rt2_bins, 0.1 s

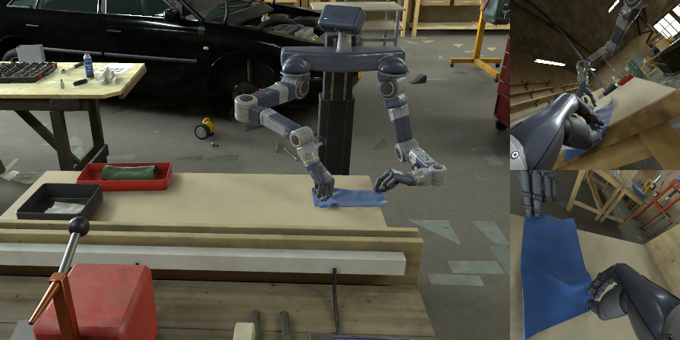R 561 -118 858, -7 -8 -99, 65 75 -11, 6, tips 15 36 124, 24 58 125, 6 57 125, -10 40 66, -21 39 60. L 452 114 833, 12 -74 -67, -11 66 -75, 1, tips 15 -37 124, 24 -52 126, 7 -53 126, -10 -40 66, -21 -39 60. Base. Camera 2219 -291 1744, -90 -4 -43, -4 100 -1

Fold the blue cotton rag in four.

0 128 128 128 128 128 128 240 128 128 128 128 128 128 128 128 128 128 128 128 128 128 128 128 128 128 128 128 128 255 128 127 128 128 128 128 128 129 128 128 128 128 128 128 128 128 128 128
